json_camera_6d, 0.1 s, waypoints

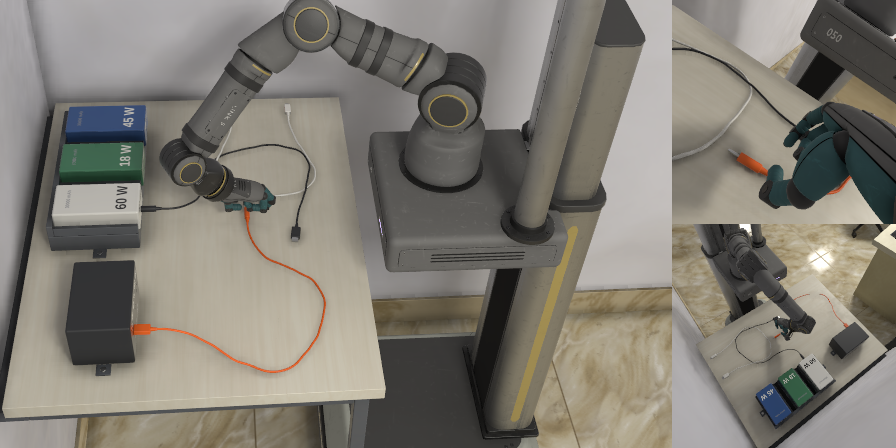R -160 -26 1795, -6 48 87, 100 -2 8, 14, tips 14 20 90, 14 59 91, 5 36 62. Base. Camera 1281, 5 -71 -70
{"arm": {"position": [-0.160, -0.026, 1.795], "rotation": [-0.059, -0.876, 0.478, 0.997, -0.023, 0.079], "gripper": 0.014, "thumb": [0.014, 0.020, 0.090], "index": [0.014, 0.059, 0.091], "middle": [0.005, 0.036, 0.062]}, "base": [0.000, 0.000, 0.000]}

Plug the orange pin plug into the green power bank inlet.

{"arm": {"position": [-0.164, -0.013, 1.830], "rotation": [-0.087, -0.876, 0.474, 0.994, -0.044, 0.101], "gripper": 0.016, "thumb": [0.014, 0.019, 0.090], "index": [0.014, 0.059, 0.091], "middle": [0.005, 0.036, 0.062]}, "base": [0.001, 0.000, 0.001]}
